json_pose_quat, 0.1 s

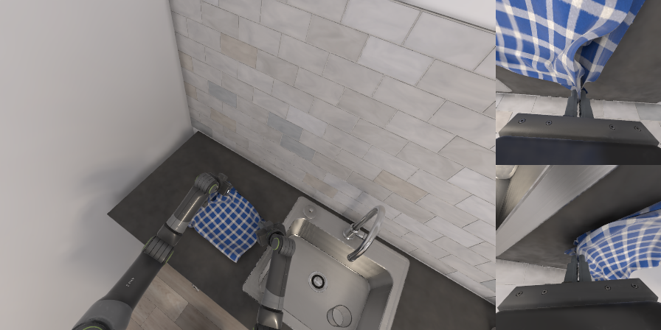R 709 102 230, 38 60 -71, -85 53 0, 2. L 764 326 267, 58 -2 -81, 3 100 0, 4. Camera 313 -25 1267, 49 28 -83, 56 -83 6
{"right": {"position": [0.709, 0.102, 0.230], "rotation": [0.335, -0.448, 0.808, 0.184], "gripper": 0.002}, "left": {"position": [0.764, 0.326, 0.267], "rotation": [0.306, 0.014, 0.952, -0.007], "gripper": 0.004}}

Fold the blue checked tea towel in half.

{"right": {"position": [0.708, 0.103, 0.242], "gripper": 0.000}, "left": {"position": [0.760, 0.326, 0.278], "rotation": [0.318, 0.015, 0.948, -0.005], "gripper": 0.003}}
